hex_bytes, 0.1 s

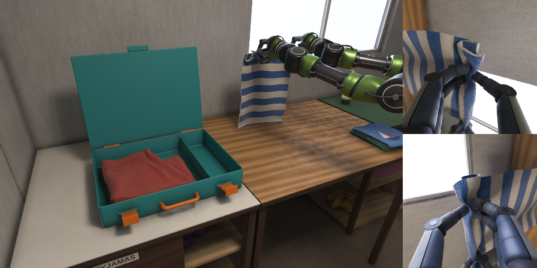R 407 230 1267, -37 38 85, 15 93 -35, 0, tips 0 -8 144, 12 8 144, -12 8 144. L 250 232 1205, -36 38 85, -15 -93 34, 2, tips 0 10 143, 12 -9 144, -12 -9 144. Base. Camera 620, 0 46 89, 100 1 0

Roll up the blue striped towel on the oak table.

8068977D27AE8057F6FFF8008008008008008008008008007FE76A7D1859804808FFF800800800800800800800800800800800800
